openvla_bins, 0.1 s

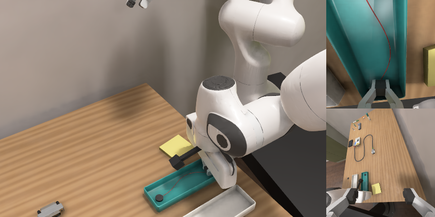R -64 -266 908, -51 86 1, -42 -26 87, 80. L 119 159 954, 0 76 65, -39 -59 71, 0. Camera 756, 0 -76 -64

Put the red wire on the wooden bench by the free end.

128 128 128 128 128 128 255 127 122 122 127 126 131 0
